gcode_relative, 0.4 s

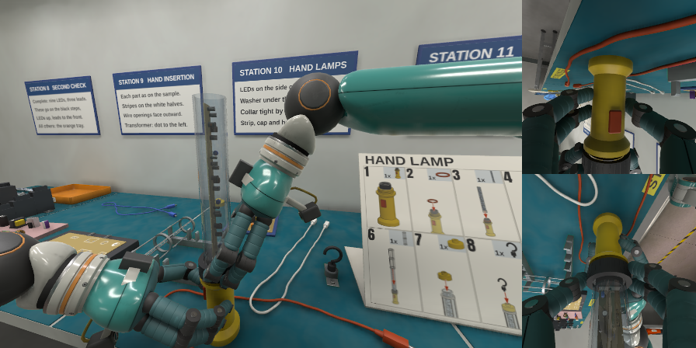R 432 50 117, -4 50 -86, -100 -9 0, 44, tips 0 -32 145, 12 29 147, -12 31 146. L 430 62 52, 29 -85 -44, 95 32 0, 32, tips 0 25 145, 12 -24 146, -12 -24 146. Base. Camera 201 -1 284, 98 -1 -20, -1 -100 0

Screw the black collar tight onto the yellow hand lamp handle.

T1 G91 G1 X-2.5 Y0.0 Z-0.4 A0.0 B-0.1 C-25.7 S29.8
T1 M100 (thumb) 0.0 0.7 -1.1
T1 M100 (index) 0.0 -2.0 -1.4
T1 M100 (middle) 0.0 -2.2 -1.2
T2 G91 G1 X0.0 Y0.0 Z0.0 A0.0 B0.0 C0.0 S16.7
